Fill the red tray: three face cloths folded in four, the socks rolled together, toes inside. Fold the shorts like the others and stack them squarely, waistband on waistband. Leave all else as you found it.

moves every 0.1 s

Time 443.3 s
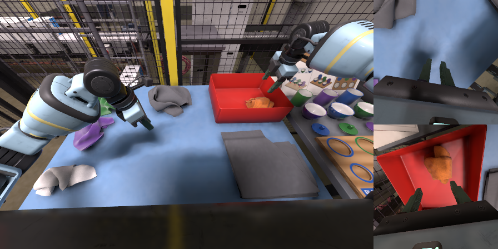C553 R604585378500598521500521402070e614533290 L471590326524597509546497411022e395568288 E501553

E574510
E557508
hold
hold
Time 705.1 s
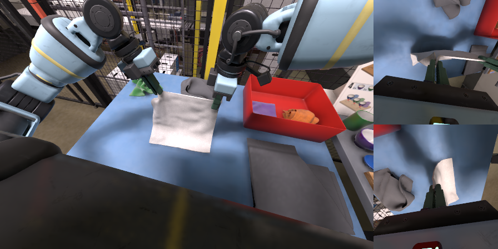C555 R527575329492600502476500403004e591508280 L478571341537593495587463468006e398555310 E514554

R505516519500500499500 L504517519502498503500
R505516518500500499500 L504517519502498503500
R504517518502500498500e491508506 L504518518503498502500
R504519517503500498500e492507505 L504518516504498502500
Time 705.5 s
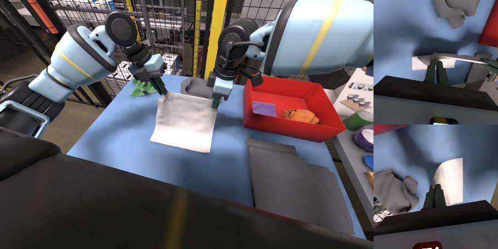C555 R529583337494600503476501403004e587513283 L480579349534594499590468470006e402557312 E514554

R504519516504500498500 L504519515504497502500
R504520516504500499500 L504519516504497502500
R504520516504500498500 L504520516505498502500
R504519516504501498500 L504519516505498502500
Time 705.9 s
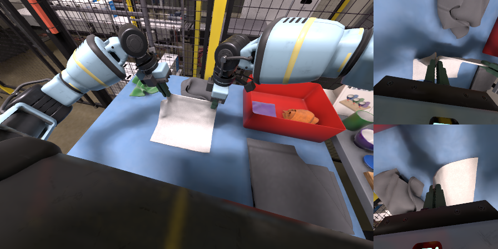C555 R531592344497600508476507403004e584518286 L482587356530595506592472471006e405560312 E514554

R503517514504501497500 L503518514506497502500
R504516512505500496500 L503516513507496501500
R504515512505500495500 L503516512507496501500
R502514511504500496500 L502514511506497501500
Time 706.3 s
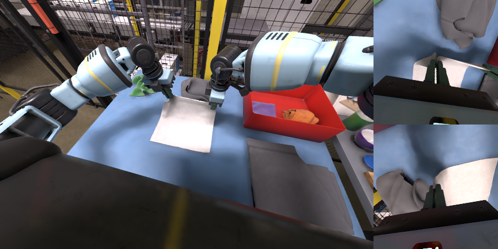C555 R532599350502599515476515404004e581522288 L484595362528595516594477473006e406563312 E514554

R502509507503500497500 L501509507504498500500e499501500
R501503502
L500499500501500500500
hold
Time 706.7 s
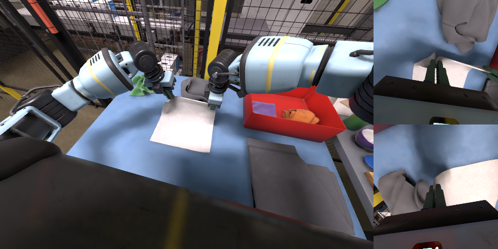C555 R533601352505598517476518404004e579523288 L484597364528594520594478474006e406563312 E514554

hold
R499498495501500500500 L498498494502499501500
R497496489502500500500 L497496488504499503500
R497495486503500500500 L497495485505499503500
